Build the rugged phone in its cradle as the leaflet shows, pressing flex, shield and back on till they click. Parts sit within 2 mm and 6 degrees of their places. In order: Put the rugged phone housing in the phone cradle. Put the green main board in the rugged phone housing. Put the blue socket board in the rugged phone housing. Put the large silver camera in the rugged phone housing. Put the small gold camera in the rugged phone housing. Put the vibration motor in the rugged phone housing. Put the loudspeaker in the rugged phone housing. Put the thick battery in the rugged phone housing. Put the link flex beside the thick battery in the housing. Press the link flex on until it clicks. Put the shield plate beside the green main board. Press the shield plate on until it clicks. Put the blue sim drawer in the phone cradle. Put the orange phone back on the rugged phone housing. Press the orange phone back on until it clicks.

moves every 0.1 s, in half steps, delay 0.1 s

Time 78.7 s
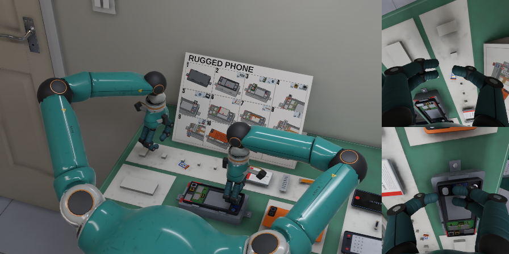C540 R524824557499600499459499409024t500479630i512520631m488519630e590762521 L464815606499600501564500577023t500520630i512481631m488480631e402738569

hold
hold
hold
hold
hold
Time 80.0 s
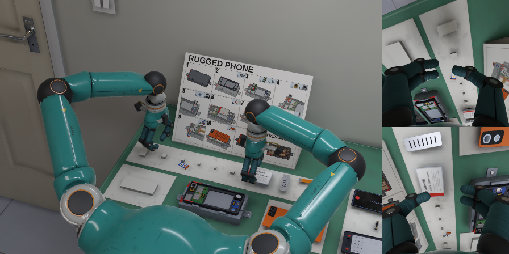C540 R539820578500600499461499408054t500464634i512534634m488535634e589762522 L464815606499600501564500577023t500520630i512481631m488480631e402738569

R518524527
R510532514
R504522505500500500500
hold
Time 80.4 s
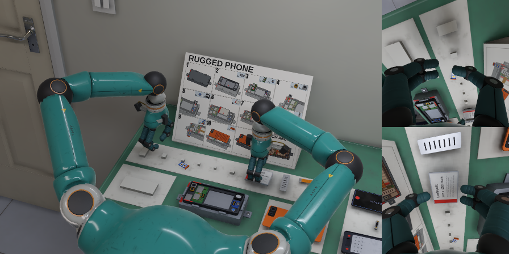C540 R543825583500600500462500407054t500464634i512534634m488535634e588765523 L464815606499600501564500577023t500520630i512481631m488480631e402738569

hold
hold
hold
R500510500
R499518502
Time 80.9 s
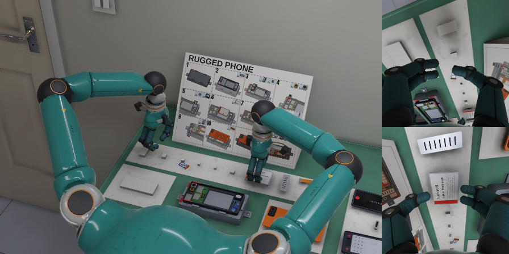C540 R543825583500600500462500407054t500464634i512534634m488535634e588766523 L464815606499600501564500577023t500520630i512481631m488480631e402738569

R497522501
R497520501
R498512499
hold
